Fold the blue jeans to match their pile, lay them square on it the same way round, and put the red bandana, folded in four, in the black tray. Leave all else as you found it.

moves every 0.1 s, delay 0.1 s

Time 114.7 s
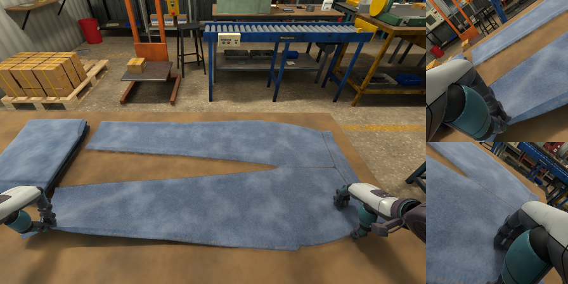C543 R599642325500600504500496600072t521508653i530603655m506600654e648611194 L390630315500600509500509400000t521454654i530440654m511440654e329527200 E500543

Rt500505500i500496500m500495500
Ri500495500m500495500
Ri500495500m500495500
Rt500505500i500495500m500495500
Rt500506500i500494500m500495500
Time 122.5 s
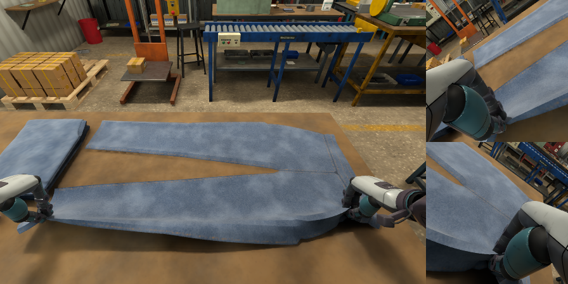C543 R599634326500600503500497600000t523552653i526571654m505561654e650609198 L390622318500600505501505400000t521454654i530440654m511440654e329526201 E500543

R501472510 L500474517496500500500
R501473511498500500500 L501476518497500500500
R501475513 L500477520
R501476516 L500477522
R501478518 L500478524
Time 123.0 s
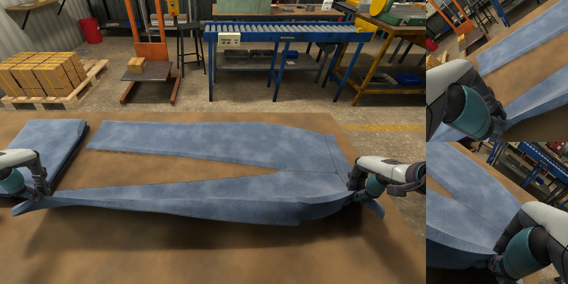C543 R599621331500600500500500600000t523552653i526571654m505561654e656602210 L390610327500600500501500400000t521454654i530440654m511440654e329529205 E500543

R501479520 L499480526
R501481521 L499482527
R500483522 L500484527
R500485523 L500486527
R501486523 L500488527
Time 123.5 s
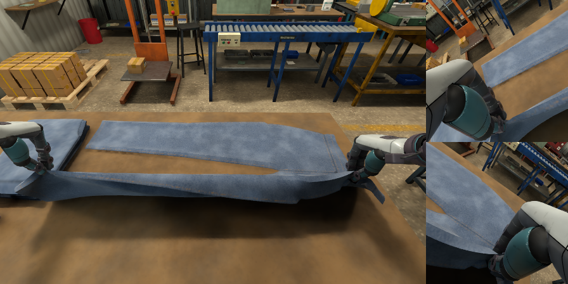C543 R599612341500600499500501600000t523552653i526571654m505561654e659597224 L390601340500600500501500400000t521454654i530440654m511440654e328535216 E500543

R501488523 L499490528
R500489523 L499491529
R500489524 L500491530
R501489525 L500492530
R501491526 L500493530e505512528
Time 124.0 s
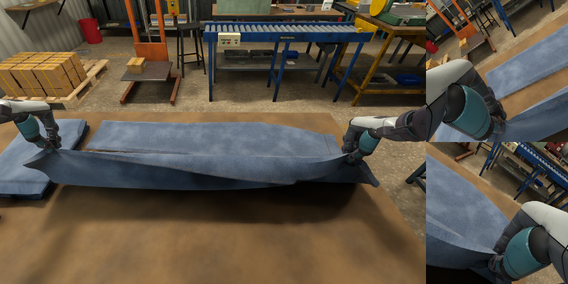C543 R599606353500600499500501600000t523552653i526571654m505561654e657596237 L390596355500600500501500400000t521454654i530440654m511440654e329544229 E500543

R500492527 L500493531e506509529
R500494526 L499494530e506511526
R501495524 L499497527e507512525
R500496520 L499498522e506508520
R500497515 L500499516
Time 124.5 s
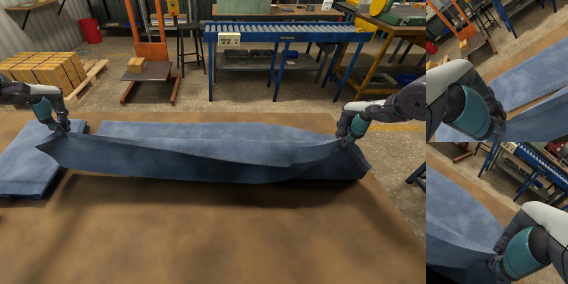C543 R599604366500600499500501600000t523552653i526571654m505561654e653598249 L390594370500600499501499400000t521454654i530440654m511440654e332550243 E500543

R501499508 L500499508
hold
hold
hold
hold
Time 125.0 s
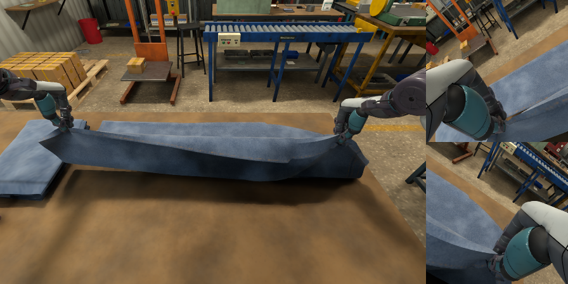C543 R599603369500600499500501600000t523552653i526571654m505561654e651598253 L390594373500600500501500400000t521454654i530440654m511440654e333552247 E500543

hold
hold
L500499500
hold
hold
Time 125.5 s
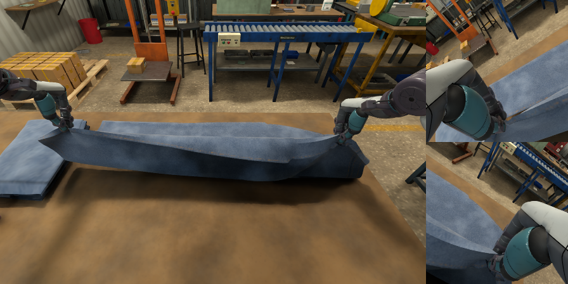C543 R599603369500600499500501600000t523552653i526571654m505561654e651598253 L390594373500600500501500400000t521454654i530440654m511440654e333552247 E500543

hold
hold
hold
hold
hold
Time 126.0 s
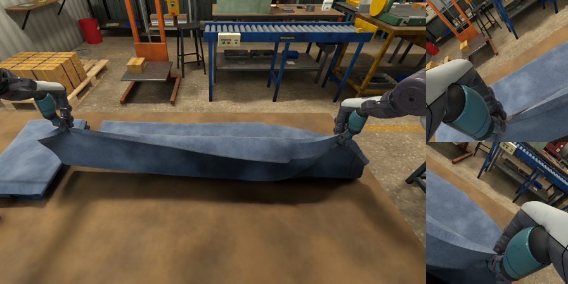C543 R599603369500600499500501600000t523552653i526571654m505561654e651598253 L390594373500600500501500400000t521454654i530440654m511440654e333552247 E500543

hold
hold
hold
hold
hold
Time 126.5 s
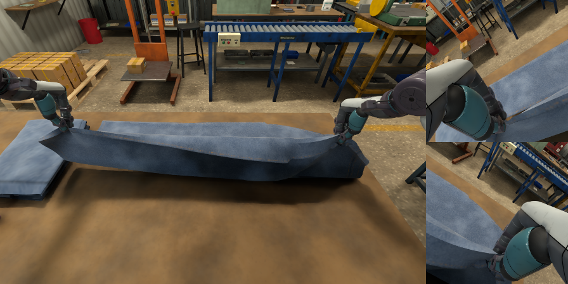C543 R599603369500600499500501600000t523552653i526571654m505561654e651598253 L390594373500600500501500400000t521454654i530440654m511440654e333552247 E500543

hold
hold
hold
hold
hold
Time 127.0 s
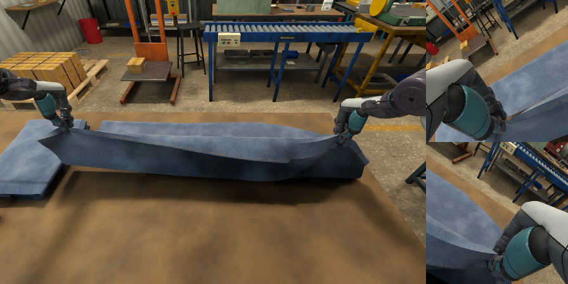C543 R599603369500600499500501600000t523552653i526571654m505561654e651598253 L390594373500600500501500400000t521454654i530440654m511440654e333552247 E500543

hold
hold
hold
hold
hold
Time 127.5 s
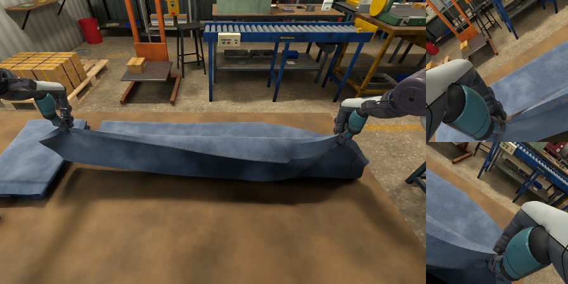C543 R599603369500600499500501600000t523552653i526571654m505561654e651598253 L390594373500600500501500400000t521454654i530440654m511440654e333552247 E500543

hold
hold
hold
hold
hold
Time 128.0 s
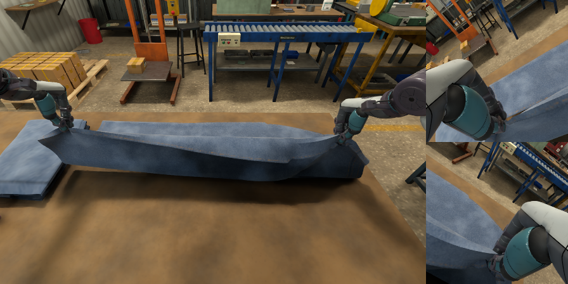C543 R599603369500600499500501600000t523552653i526571654m505561654e651598253 L390594373500600500501500400000t521454654i530440654m511440654e333552247 E500543

hold
hold
hold
hold
hold
hold
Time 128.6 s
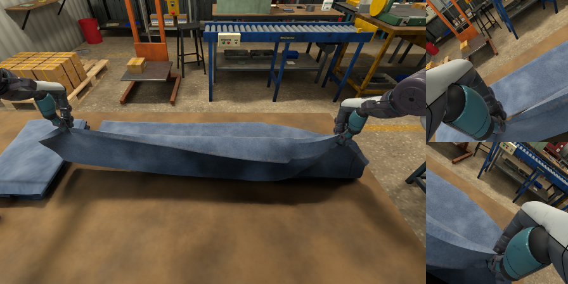C543 R599603369500600499500501600000t523552653i526571654m505561654e651598253 L390594373500600500501500400000t521454654i530440654m511440654e333552247 E500543

hold
hold
hold
hold
hold
hold
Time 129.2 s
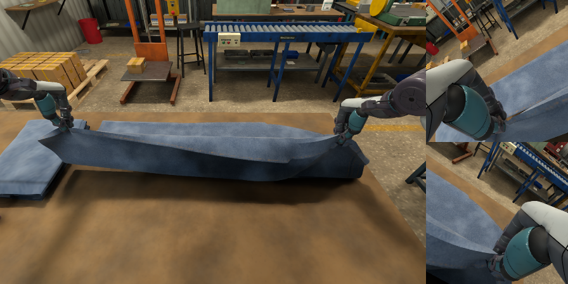C543 R599603369500600499500501600000t523552653i526571654m505561654e651598253 L390594373500600500501500400000t521454654i530440654m511440654e333552247 E500543

hold
hold
hold
hold
hold
hold
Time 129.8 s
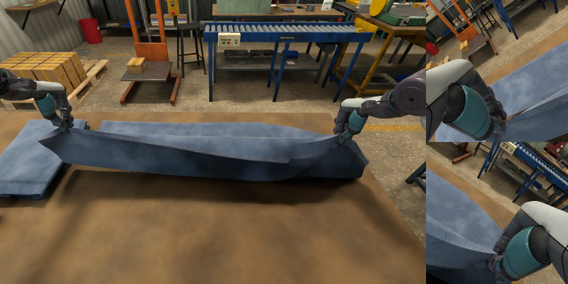C543 R599603369500600499500501600000t523552653i526571654m505561654e651598253 L390594373500600500501500400000t521454654i530440654m511440654e333552247 E500543

hold
L499500501
R500499504499500500500 L499500505499500500500
R500499508497500500500 L499501511
R500499513495500500500 L500503519499501500500
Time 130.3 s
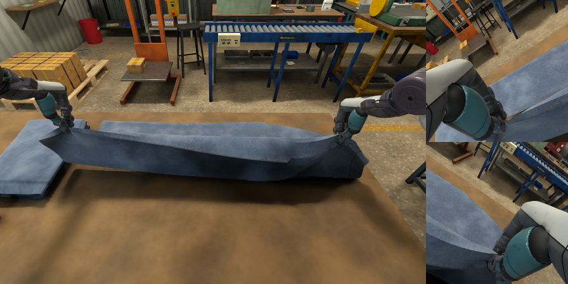C543 R599603370500600499500501600000t523552653i526571654m505561654e651598254 L390594374500600499501499400000t521454654i530440654m511440654e333552248 E500543

R500500516494499499500 L500505525498501500500
R500501518494499499500 L499505528
R500502519493500500500 L499506529498500501500
R500502519493500500500 L499506529
R500501519493500500500 L500507529499500501500
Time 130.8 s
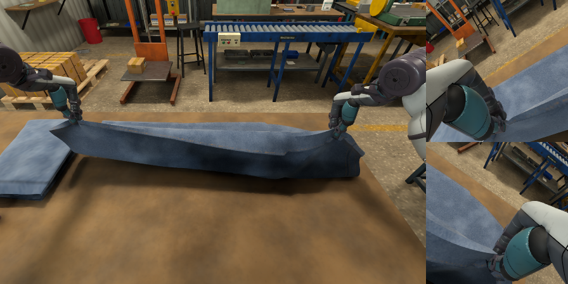C543 R599604377500599487499513599000t523552653i526571654m505561654e646597265 L390596387500600496500496400000t521454654i530440654m511440654e338557259 E500543

R500502519493500500500 L500507529499500500500e513505526
R500503519492500500500 L500508529499500500500
R500505519491500500500 L499509529499500500500
R500506520491500499500 L499510529499500501500
R500508519490500499500 L500512528498500501500
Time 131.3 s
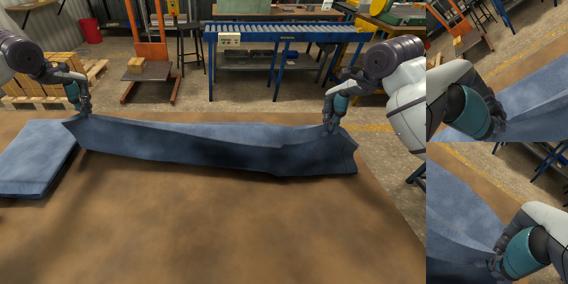C543 R599606386500596473499527596000t523552653i525571655m505561654e638595279 L390600402501600493500493400000t521454654i530440654m511440654e345560273 E500543

R500510519490500499500 L500512528
R500511519491500500500 L500513527499500500500
R500511519491500500500 L499513527499500500500
R500512518490500499500 L499514526499500501500
R500513519490500499500 L500515526499500501500e519501523
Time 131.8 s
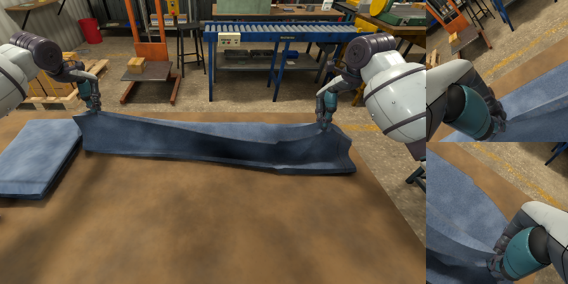C543 R599611396500590456499544590000t523552653i525571655m505561654e628591293 L390607415501599489500489401000t521454654i530440654m511440654e354564286 E500543

R500516519490500499500 L500517526498500501500
R500517519490500500500 L500517526
R500518518490500500500 L500519524499500500500
R500518517491499499500 L500520522499500500500
R500518515492499499500 L500520521499500501500
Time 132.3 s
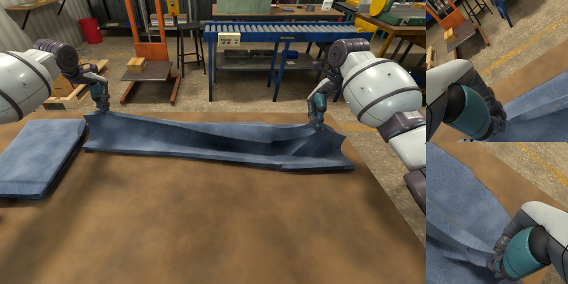C543 R599619404499580440499560580000t523552653i525571655m505561654e616585306 L390616428501599485500485401000t521454654i530440654m511440654e365566297 E500543

R500519514494500499500 L500522519
R500519513495500499500 L500523516
R500520512496500499500 L500525515
R500519510496499499500 L500524513
R500518508497499499500 L500524511
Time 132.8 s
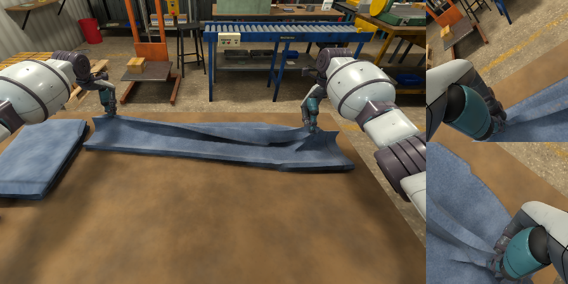C543 R599629411500572431499569572000t523552653i525571655m505561654e602578317 L390628437500599484500484401000t521454654i530440654m511440654e376569306 E500543

R500515506498500500500 L500519509
R500511504499500500500 L500515506
R500506502 L500507503
hold
hold
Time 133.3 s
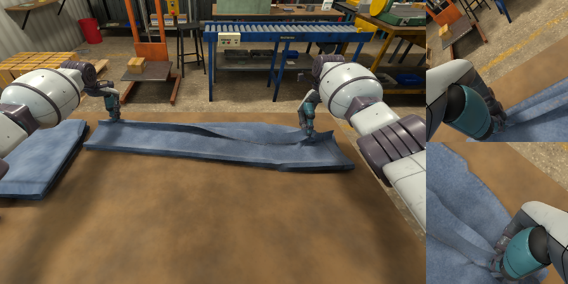C543 R599635413500570428499572570000t523552653i525571655m505561654e593573322 L390636440500599485500485401000t521454654i530441654m511440654e383572309 E500543

hold
hold
hold
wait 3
R500499501t502530486i503479491m502493496 L500501500t505465484i499518491m496509494
Rt500509494i503494496m501506499 L500501501t502486494i500500499m496496498
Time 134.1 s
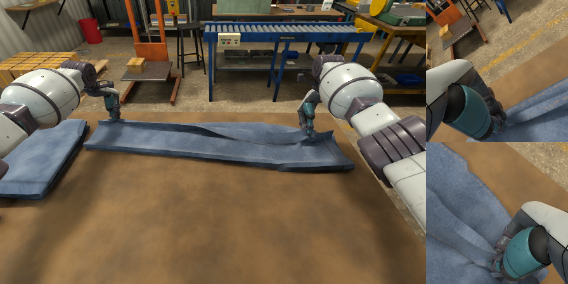C543 R599635413501570429499571570000t523552653i525571655m505561654e594574322 L390636440500599485500485401000t520454654i530441654m511440654e382572310 E500543

R500499502t498485500i503511500m500523502 L500502501t501510499i500481502m497478501
R500500502t497476501i503516500m500527502 Lt502522500i500475501m499470503
Rt497472502i503518501m501523501 L501502501i500479501m500478501
R499500501t499484501i502510500m501509499 Li500485500m500489500
R500500502t500495500i501503500 L500501501m500498499
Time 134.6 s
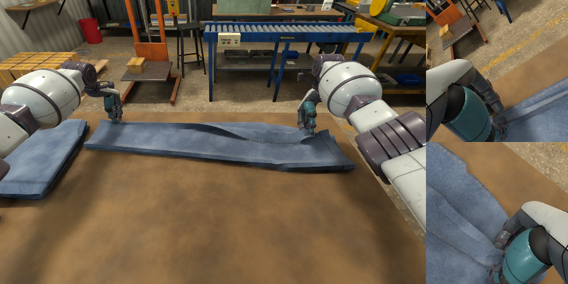C543 R599634414500570429499571570034t521532653i529586654m505587655e592572323 L390636441500599485500485401031t521468653i529419655m506414656e383573310 E500543

Rt501501500m500499500 L500501500
R499499502i499499500 L500502500
Rt500501500
R500499502 L501501501
L501501501
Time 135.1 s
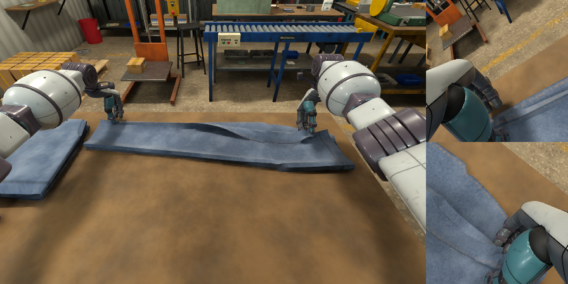C543 R598634415501570429499571570041t521527653i530589654m506589654e591570324 L390637441500599485500485401040t521473653i530412655m506412655e384573310 E500543

R500499502
hold
hold
hold
hold
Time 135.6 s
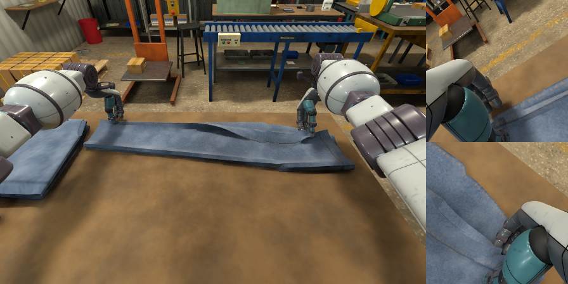C543 R598634415501570429499571570041t521527653i529589654m506588654e590569325 L390637441499599485500485401040t521473653i530412655m506412655e384573310 E500543

R500497504501500500500 L500495502
R500493509502500500500 L499489505501500499500e499491502
R499487514504500500500 L499481507503499499500e496490501
R499485515506500499500 L498477506504499500500
R499482511509500499500 L500476503503500500500
R500482505510500500500 L501476501503500500500
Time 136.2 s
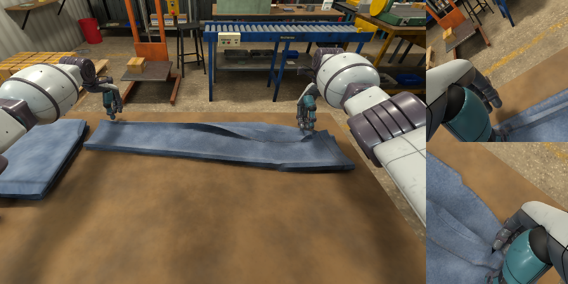C543 R598630420501573432499568573041t521527653i529589654m506588654e587563327 L390631443500599488501488401040t521473653i530412655m506412655e383570310 E500543

R501480500512500501500 L502476498503500500500
R498477498513501501500 L503475496504500500500
R495475496514501500500e538523474 L502476492504500500500
R493474495514500500500 L502478489504500499500
R493473494514500501500 L504480487503500499500
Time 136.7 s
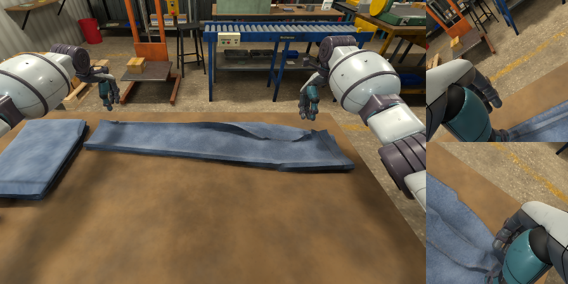C543 R597620422501586450500550586041t521527653i529589654m506588654e605577316 L391619442500600494501494400040t521473653i530412655m506412655e376567306 E500543

R493475493513500501500 L505482486503500500500
R494480493510500501500 L505485486502500500500e483495486
R494484494507500501500 L504489488502500499500
R497490496504501501500 L501494492
hold
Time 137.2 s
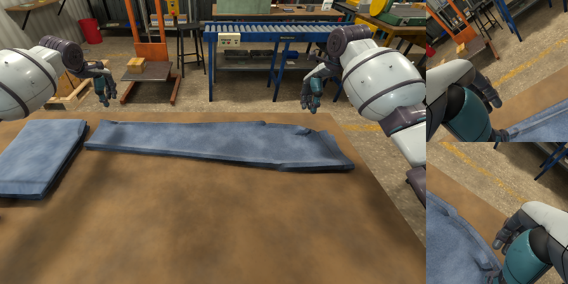C543 R594608420501595469499531595041t521527653i529589654m506588654e617583307 L393610436500600500501500400040t521473653i530412655m506412655e367566299 E500543

R500500501 L500501500
hold
hold
R503499498501497500500t500497500i500502500m500503500 L499500498t500502501i500498500m500498500
R506498496502493501500t500494500i500506500m500506500 L497500495t500505501i500494500m500494500
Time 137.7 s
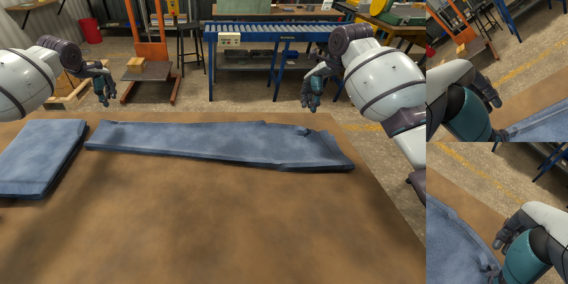C543 R593607419500595470500530595041t521527653i529589654m506588654e617584306 L393610435501600500501500400040t521473653i530412655m506412655e366566298 E500543

R510497494503490501500t500491500i500509500m500509500 L495502492500500498500t500508500i500491500m500491500
R512497492503488502500t500489500i500511500m500511500 L494502490501500497500t500510500i500489500m500489500
R514497491503486502500t500488500i500511500m500511500 L493503489501500497500t500511500i500489500m500489500
R515497491503484502500t500488500i500511500m500511500 L492503489501500497500t500512500i500489500m500489500
R515496491504484502500t500488500i500511500m500511500 L493505489501500497500t500512500i500489500m500489500
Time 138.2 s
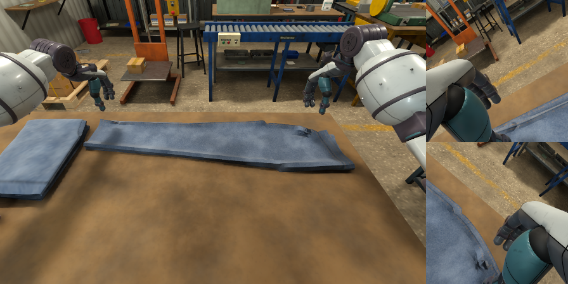C543 R598606416504597475482526595065t521516653i530601654m506601655e623585302 L391610431503600501501501400063t521484654i530400655m506400655e362567294 E500543

R514498490504484502500t500491500i500509500m500509500 L493506489501500497500t500512500i500489500m500489500
R514499490503484502500 L494505489501501497500t500512500i500489500m500489500
R514499491503484502500 L494505489501501497500t500511500i500489500m500489500
R514499491503484503500 L495505490501500497500t500511500i500490500m500489500
R513499490503484503500 L495507490500500497500t500510499i500492500m500488500
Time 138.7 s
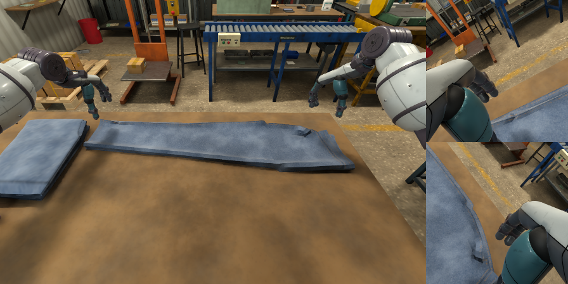C543 R606605412507598483455519587089t521503653i530613655m506613655e629585296 L388613426508600503500503400099t521502654i530382655m506383655e357569287 E500543

R513499490503484502500 L496507490500500497500t501508498i500492498m500491499
R513500490504485502500 L496506491501500497500
R512499491504485502500 L497507491501500497500
R512500490503484502500 L497507491501500497500m500499500
R512500491501483502500 L498507492501500497500
